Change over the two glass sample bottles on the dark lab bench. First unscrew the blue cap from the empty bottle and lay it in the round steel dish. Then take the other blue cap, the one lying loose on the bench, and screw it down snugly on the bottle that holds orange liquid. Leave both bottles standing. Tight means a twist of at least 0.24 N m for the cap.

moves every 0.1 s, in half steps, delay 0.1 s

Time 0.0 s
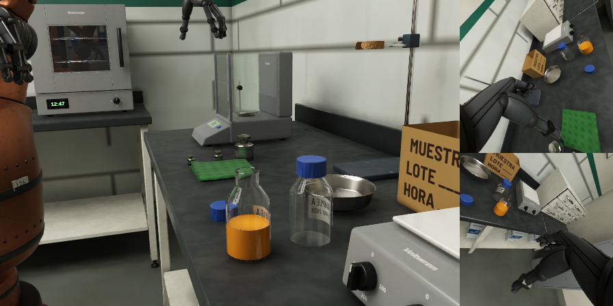C514 R424504390501600500586500449081t513490603i518589604m503590605r489590602e339413402 L484488500500600500414501551081t513510603i518411604m503411605r489410602e394413531

hold
R500504500 L500504500
R500514500e500516500 L500514500e500516500
R500530500e498532500 L500530500e498532500
R500544500e500544500 L500544500e500542500
R500552500e506544499 L500552500e504544499
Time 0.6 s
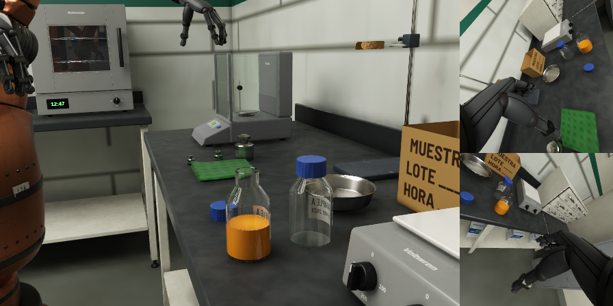C514 R424509390501600500586500450081t513490603i518589604m503590605r489590602e339416402 L484493500500600500414500551081t513510603i518411604m503411605r489410602e395416531

R498552500e506544499 L498550500e504544499
R500544502e500542500 L500542500e500542500
R500540500e500542500 L500540500e500542500
R498538500e498540500 L498540500e500542500
R498538500e498540500 L498538500e498540500
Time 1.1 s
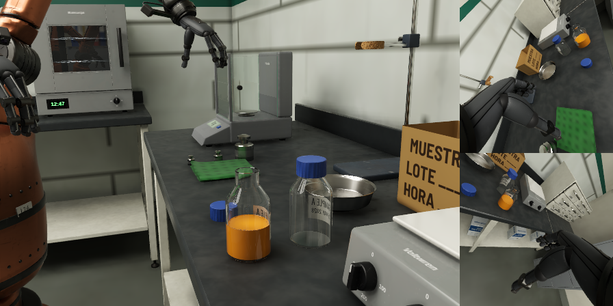C514 R424522390501600500586500450081t513490603i518589604m503590605r489590602e340428402 L484506500500600500414500551081t513510603i518411604m503411605r489410602e395428531

R500538500e498540500 L500538500e498540500
R500538500e500542500 L500538500e500542500
R500532500e494540501 L500532500e496540501
R500518500e492528501 L500518500e496528501
hold
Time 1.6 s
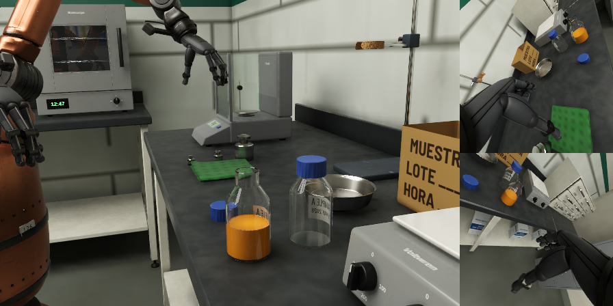C514 R424531390501600500586500450081t513490603i518589604m503590605r489590602e339439402 L484516500500600500414500551081t513510603i518411604m503411605r489410602e395439531

hold
hold
hold
hold
R506508517510498499500 L524504485500496498500t500496501i500505501m500505500r500505500
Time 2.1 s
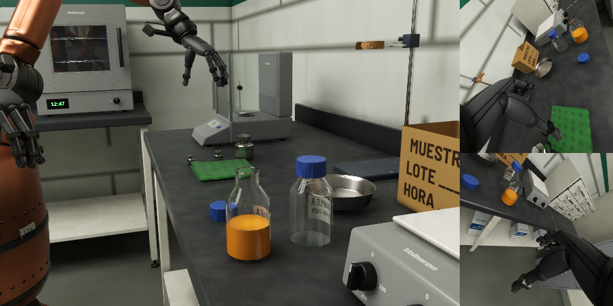C514 R424531390501600500586500450081t513490603i518589604m503590605r489590602e339440402 L484516500500600500414501551081t513510603i518411604m503411605r489410602e395440531

R517516536520496495500 L550506469498494498500
R527524549529494494500 L574512454497492496500i500506501m500505500r500505500
R532526554535492491500 L583514444497490494500t500497501i500501500m500501500r500504500
R532526560533494491500 L582514436497490494500t500488502i500505501m500502500
R531524562531498490500 L579514431497490494500t500497500i500501500m500503500
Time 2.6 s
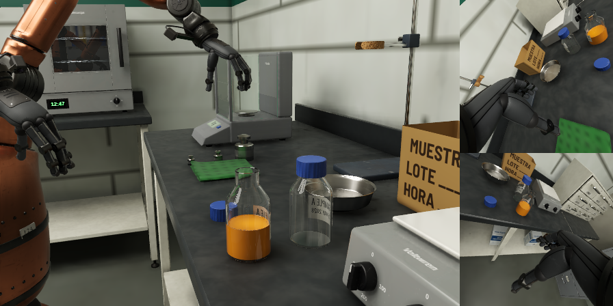C514 R430536402505597523589506455081t513490603i518589604m503590605r489590602e343443399 L500518489503600498411504545077t513506605i518417605m503416605r490417602e407445526

R535520564533498488500 L572516424497492492500t500490501i500506501m500504500
R539518563535498487500 L566516418497494490500t501480500i500512501m500507500
R540516559536502485500 L559514413497494490500t500498500i500502500m500502500
R542512557536504483500 L554514408498494488500t500509498i500495499m500498500
R543506553536506481500 L546514405498496488500
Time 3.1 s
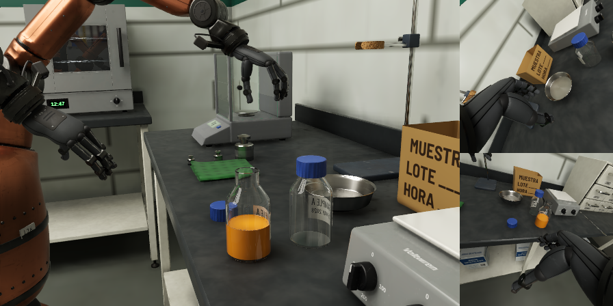C514 R440541420516584552590509457081t513490603i518589604m503590605r489590602e355447401 L519522467510599495408511538055t513491606i518425607m503421605r490418602e423455510

R544506542536510479500 L537512400496498488500i500495499
R545504532533512477500 L529510397496498486500
R544502528531514478500 L522510396496500486500
R545502518529518476500e546530514 L514508395496502488500
R544504510527522476500e547532516 L508508394494502489500
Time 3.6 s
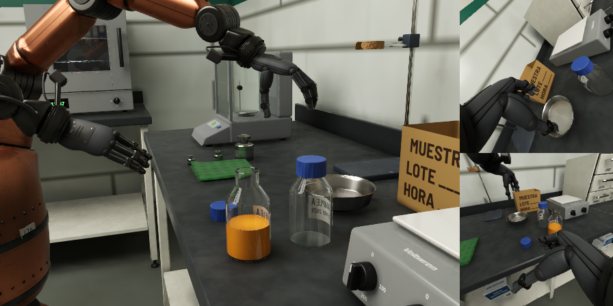C514 R453541430536560572587506451081t513490603i518589604m503590605r489590602e368453405 L527526439520598493410522537072t513503604i518419605m503418605r490418602e429466489

R540506501523526477500 L502508393494502487500
R533508493521526477500 L496506398494504487500
R525506493515522480500 L492504414494504489500
R517504494510518487500 L496502440495504491500
R510502497505510493500 L498500468
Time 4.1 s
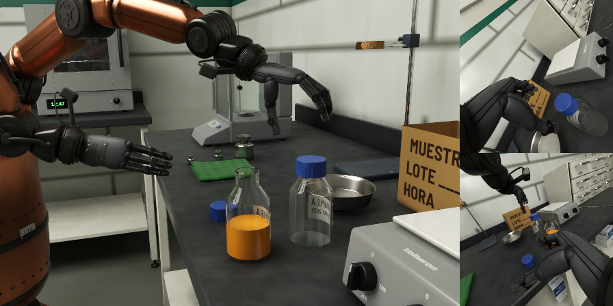C514 R463542429561536570575501434081t513490603i518589604m503590605r489590602e379462408 L527527413530595487413532538072t513503604i518418605m503418605r490418602e428478472

hold
hold
hold
hold
hold
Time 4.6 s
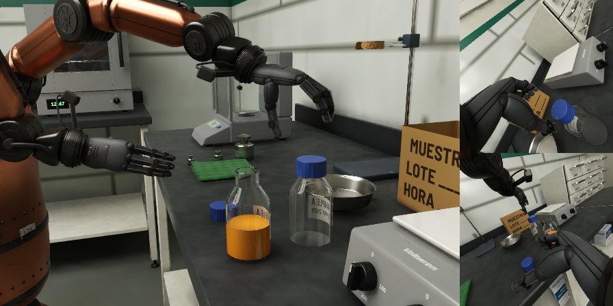C514 R464543429564534569573500432081t513490603i518589604m503590605r489590602e380463408 L527527411531594486414534538072t513503604i518418605m503418605r490418602e428480469

L500498502
hold
hold
hold
L499514496
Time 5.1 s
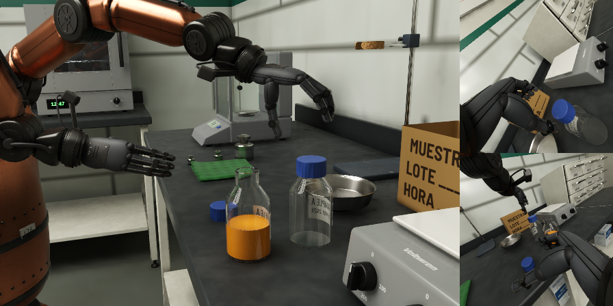C514 R464543429564534569574500432081t513490603i518589604m503590605r489590602e380463408 L527527411531594486414534538072t513503604i518418605m503418605r490418602e428480470

L501532492
L504546487
L508552487
L511548488
L509542493
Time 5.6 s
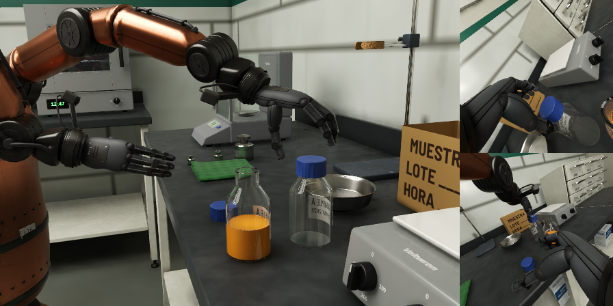C514 R464543429564534569574500432081t513490603i518589604m503590605r489590602e380463408 L529538409531594486414534538072t513503604i518418605m503418605r490418602e430487467

L507532495
L508522497
L504512497
hold
hold
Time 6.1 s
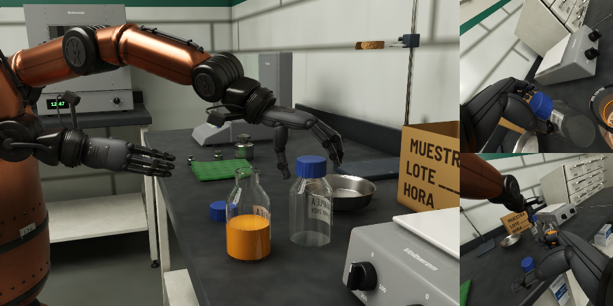C514 R464543429564534569574500432081t513490603i518589604m503590605r489590602e380463408 L530544407531594486414534538072t513503604i518418605m503418605r490418602e432496466

hold
hold
L500498500
L500498498
hold
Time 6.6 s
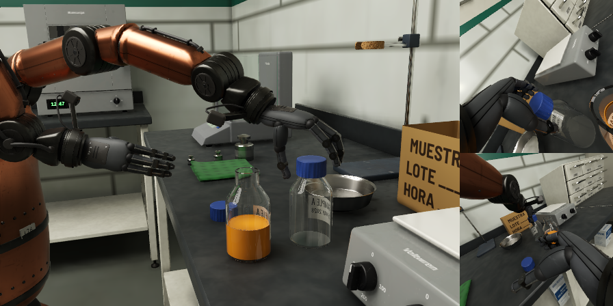C514 R464543429564534569574500432081t513490603i518589604m503590605r489590602e380463408 L530544407531594486414534538072t513503604i518418605m503418605r490418602e432496466

hold
hold
Lt500486500i500512500m500512500r500512500
hold
Lt500487500i500511500m500512500r500512500
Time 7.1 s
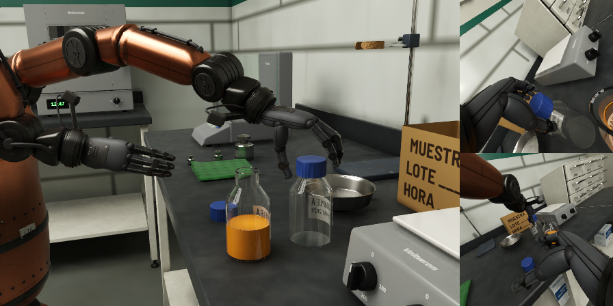C514 R464543429564534569574500432081t513490603i518589604m503590605r489590602e380463408 L530544407531594486414534538060t513496604i518425606m503424605r490424602e432496466

Lt500488500i500511500m500512500r500512500
Lt500499500i500502500m500503500r500506500
Lt501485498i500506499m500502499
Lt502469492i499512498m500505498r500499500
Lt503459486i499520496m500510497
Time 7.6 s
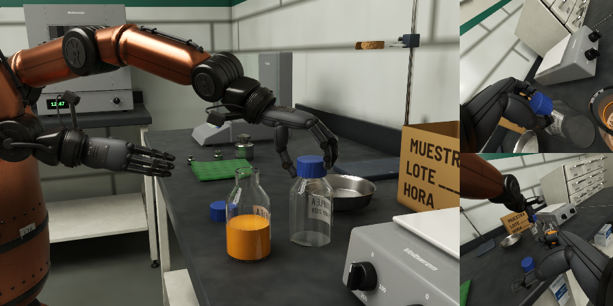C514 R464543429564534569574500432081t513490603i518589604m503590605r489590602e380463408 L530544407531594486414534538043t513488604i518434605m503431605r490436602e432496466

Lt503463487m500512497
Lt503462485i500525493m501517496r500507499
hold
hold
Lt503461484i498524494r501506499
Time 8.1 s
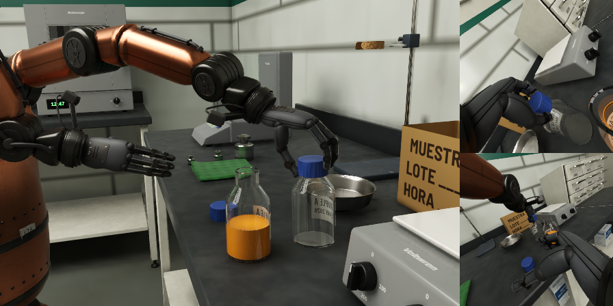C514 R464543429564534569574500432081t513490603i518589604m503590605r489590602e380463408 L530544407531594486414534538040t513485604i519434605m503432605r489437602e432496466

L499490506500502498500
L496474517500508498500
L490458532500516500500
R498498502 L482452543500526500500
L472458550500536500500t503461484i500522494m501514496
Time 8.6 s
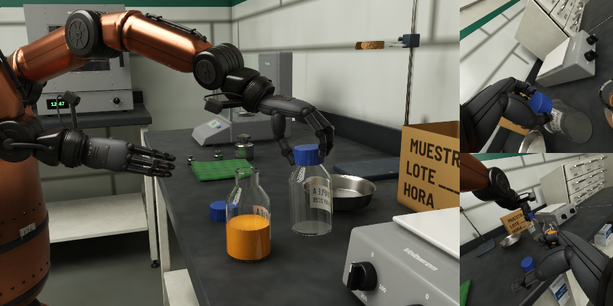C514 R464543429564534569574500432081t513490603i518589604m503590605r489590602e380463408 L529539412530594484418534545039t513486605i517435605m503433605r489438602e432488471

L466472549500546502500
L462478549500554500500t503462485i499521495m500513497e534492633
L459480552498558500500e529512625
L452482551498558500500e523526614
L450484549498558500500e517532593
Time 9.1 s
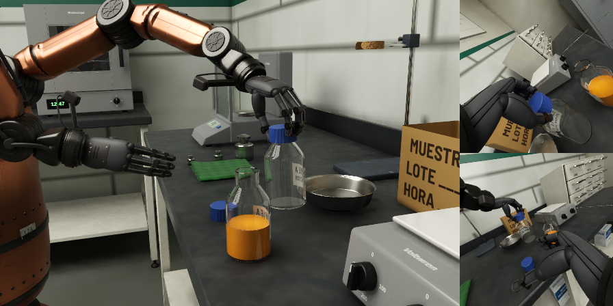C514 R464543429564534569574500432081t513490603i518589604m503590605r489590602e380463408 L519533425520594473446534577039t513486605i518435605m503433605r490438602e439480501

L448490545500558502500e513536569
L447496537500558502500e510538547
L448500533498558502500e508536527
L443502530498558502500e508534515
L441502528498558502500e509530505
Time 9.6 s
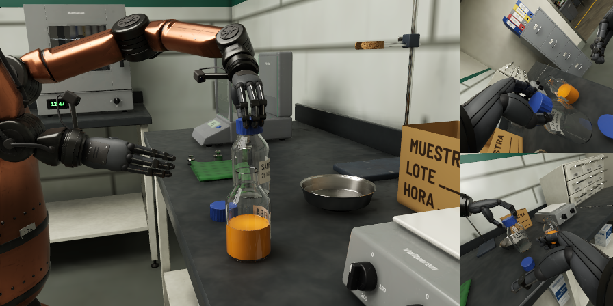C514 R464543429564534569574500432081t513490603i518589604m503590605r489590602e380463408 L505531435504594466492534594039t514486605i517435605m503433605r490438602e442488518

L439504526500556502500
L437506525501556504500t501463486m501513497
L434508523501558504500
L436506521500556502500
L440506516500550502500
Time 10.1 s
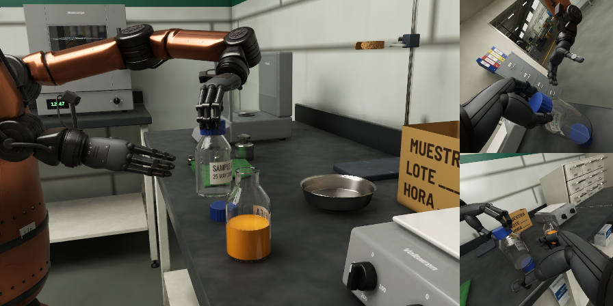C514 R464543429564534569574500432081t513490603i518589604m503590605r489590602e380463408 L488532442487594469539534585039t513486605i517435605m503433605r490438602e444494518

L445506513500540502500
L457506510500530502500
L473502508500520502500
hold
hold
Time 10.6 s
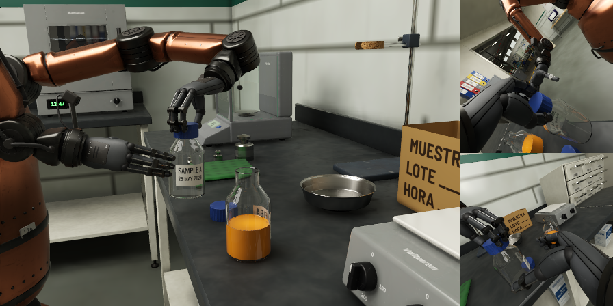C514 R464543429564534569574500432081t513490603i518589604m503590605r489590602e380463408 L477534445478594474562534571039t513486605i517435605m503433605r490438602e444495516

hold
hold
hold
L498500500
hold
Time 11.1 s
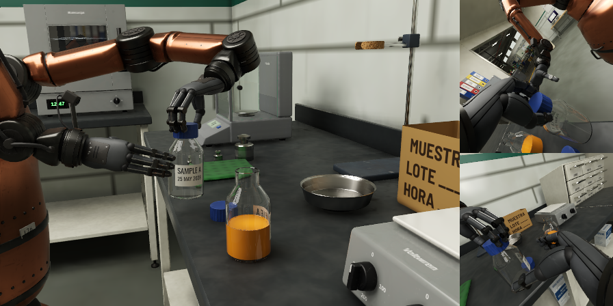C514 R464543429564534569574500432081t513490603i518589604m503590605r489590602e380463408 L477534444477594474562534571039t513486605i517435605m503433605r490438602e444496516

hold
hold
R514508514
R530518528
R542522539
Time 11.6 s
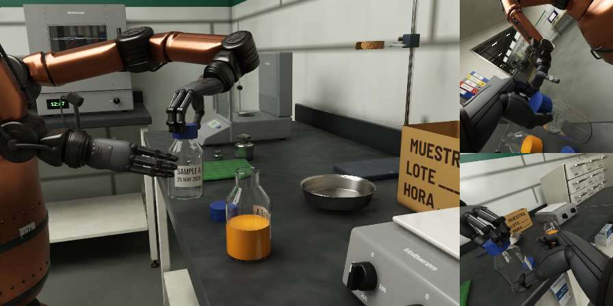C514 R466544431564534569574500432081t513490603i518589604m503590605r489590602e381464409 L477534444478594474562534571039t513486605i517435605m503433605r490438602e444496516

R542522541
R540522541e531530536
R536520540
R529514532
R519508522
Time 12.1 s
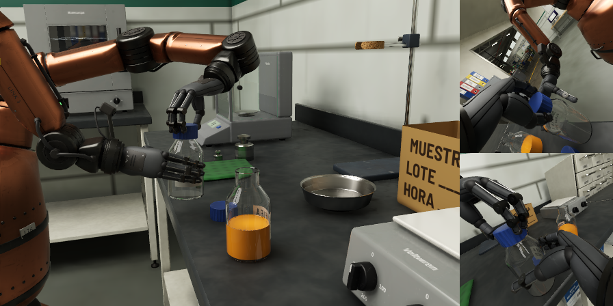C514 R477550442563534569574500432081t513490603i518589604m503590605r489590602e389472417 L477534445477594474562534571039t513486605i517435605m503433605r490438602e444496516

R510504511 Lt500463486m502513497
hold
hold
R498498500
hold
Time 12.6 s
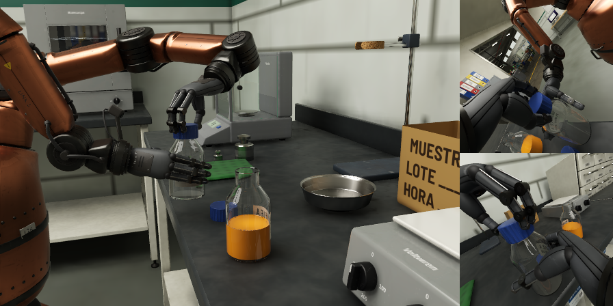C514 R479551444564534569574500432081t513490603i518589604m503590605r489590602e391474419 L477534445477594474562534571040t511486604i518436605m504433605r490438602e444496516

hold
R498498500 Lt504462486i499519495m500513497r500505499
hold
hold
Rt500505501i500495501m500494500r500494500
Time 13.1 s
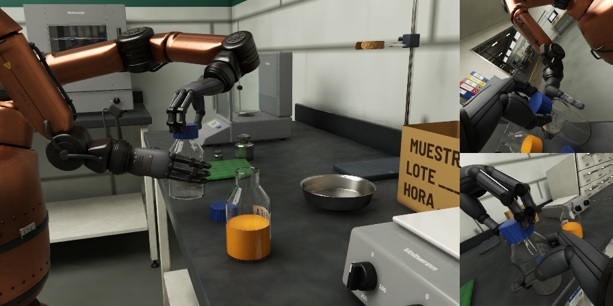C514 R479551444564534569574500432081t513490603i518589604m503590605r489590602e391474419 L477534445477594474562534571040t511486604i518436605m504433605r489438602e444496516

Rt500512501i500488501m500488500r500488500
Ri500487501m500488500r500488500
Rt500512500i500489500m500488500r500489500
Rt500506500i500498500m500496500r500495500 Lt505462486
Rt500516501i500495501r500498500
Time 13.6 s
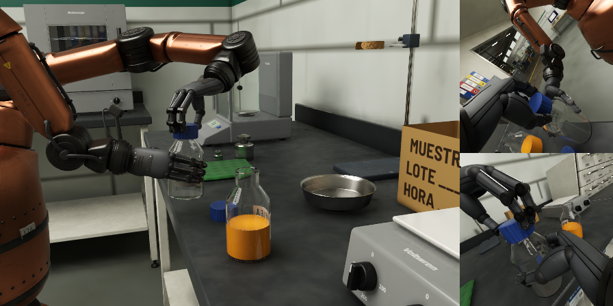C514 R479551444564534569574500432063t513500604i518576605m503576605r489577602e391474419 L477534445477594474562534571040t511486604i518436605m504433605r489438602e444496516

Rt501532498i500486501m500495500r500496500
Rt502543493i499478499m500490499r500494500
R500498498
Rt503541491i499475497m500486498r501492500
hold
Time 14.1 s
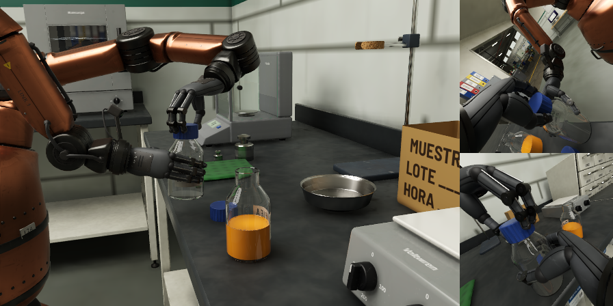C514 R479551444564534569574500432059t512504605i517575606m503577605r489579602e391474419 L477534444477594474562535571040t512486605i518436605m504433605r489438602e444496516

hold
Ri500477498
Lt503470491i499515497m500510498r501503499
Lt501489499i500505500m500503500r500501500
Lt500501500i500499500m500499500r500499500
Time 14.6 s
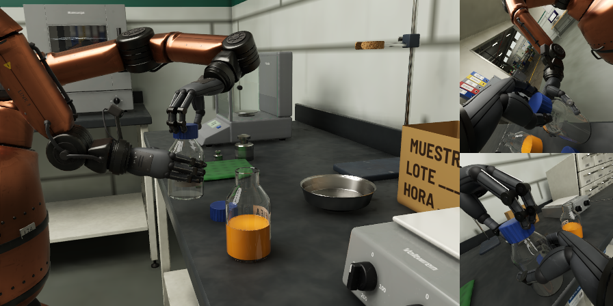C514 R479551444564534569574500432059t512504605i518575605m503576605r490578602e391474419 L477534444477594474562535571040t512486605i517435605m503433605r489438602e444496516

Lt500503500i500497500m500497500r500497500
Lt500504499i500495500m500495500r500495500
Lt501513499i500487500m500487500r500486500
L498500500t501509500i500491500m500490500r501487500
Lt501505500i500496500m500497500
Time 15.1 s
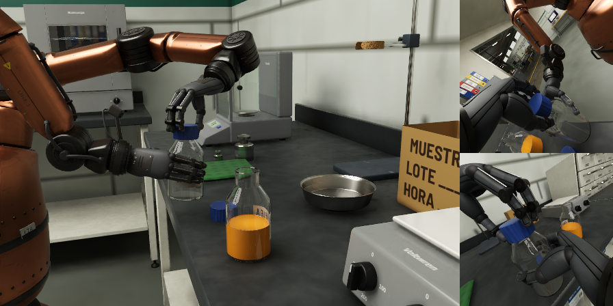C514 R479551443564534569573500432059t513504605i517575605m503576605r490578602e391474419 L477534445477594474562534571059t512496604i518426606m503423606r489428603e444496516

L498500500502500498500t500499500m500504500r500498500
L498498500507500495500r500501500
L500496498513500490500
L499494496516500484500
L499494496520500481500
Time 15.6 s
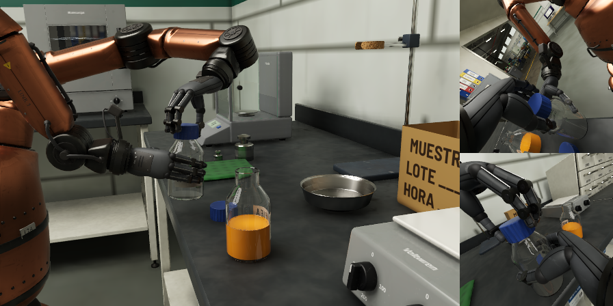C514 R479551444564534569574500432059t513504605i517575605m503576605r490578602e391474419 L477534444482596480563526573060t512497604i518424606m503425606r489424602e444493515

L498492498522500481500
L497492496522500481500
R498498500 L498496498518500483500
L500496498513500488500
L500498500507500495500
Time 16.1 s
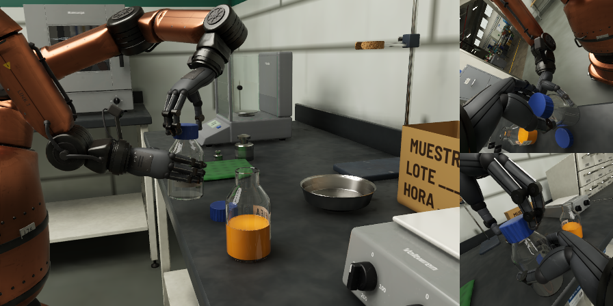C514 R479551444564534569574500432059t513504605i517575605m503576605r490578602e391474419 L478533444499600498566503575060t512497604i518424606m503425606r489424602e441484513

hold
hold
Lt500487501i500510500m500512500r500512500
hold
Lt500489500i500510500m500512500r500511500
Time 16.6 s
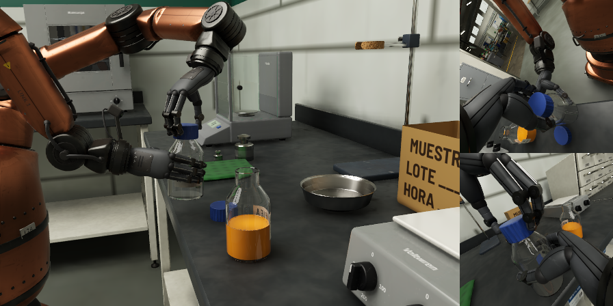C514 R479551444564534569574500432059t513504605i517575605m503576605r490578602e391474419 L478533444500600500566500575049t512492605i518429606m503430606r489430602e441483512

Li500504500m500500499r500505500
Rr500492501 Lt501489498i500506499m500505498
Lt502473493i500514497m501510497
Lt504464486i499522494m501515496
Lt503468489i499520495m501514496
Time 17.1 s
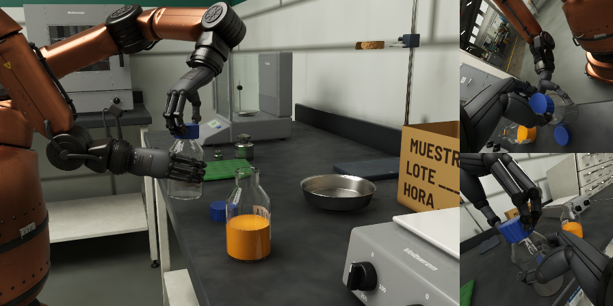C514 R479551444564534569574500432059t513504605i517575605m503576605r489578602e391474419 L478533444500600500566500575039t513484604i518434605m503432605r489437602e441483512

Lt502474492i499519496m500516497r500505500
Lt501475493r500505499
Lr500505499
Lt502471491m501515496r501505499
Lt502467489i499520495m501516496
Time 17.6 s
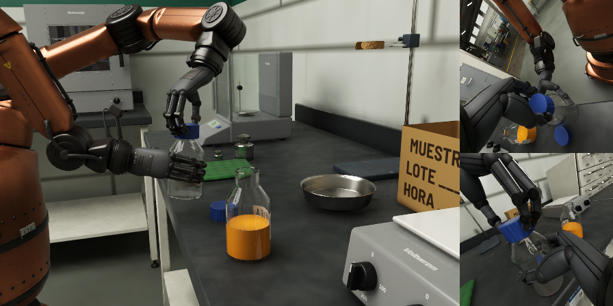C514 R479551444563534569574500432059t513504605i517575605m503576605r489578602e391474419 L478533444499600500566501575038t513485605i518435605m502434606r489439602e441484512

L500498502502488498500t503463485i499523493m501517495r501505499
L498498500502466498500
L498498500500440498500t503463486i499522494
L498498498500416498500t506463486
L500498498500400500500t510464487i499518495m501516495
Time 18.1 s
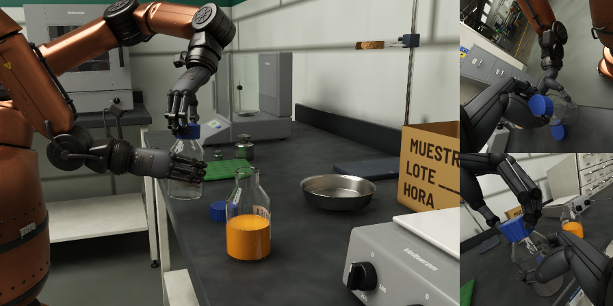C514 R479551444563534570574501433059t513505605i517575605m503576605r489578602e391474419 L477533444500600500541500591037t505486604i518438605m504434606r490437603e439479518

L502498498500394500500t514466489i499515496m500515496r500507498
L502498498502396498500t515469491i499513497m500514496r500506498
L500498498502406498500t510471492
L500498498500414498500t504470491i498517497r500503499
Rr500493500 L500498498500424498500t502468489i498519495m500514496
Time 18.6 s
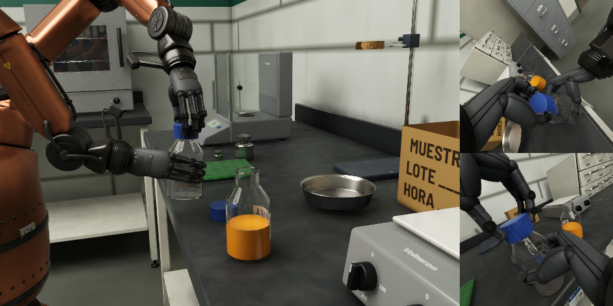C514 R479551444563534569574500433059t511504604i518575605m503576605r489579602e391474419 L477533443499600501455499589038t516485604i519436605m504434606r490441601e424457520

L502496500500434498500t500470491i499518496r500502500
L502496500500438498500t500472492m500513497
L502498500500434498500t500467489i499521495m501515496
L504498499500432498500t501463486i499523494m501516495r501504499
L506496499499430496500
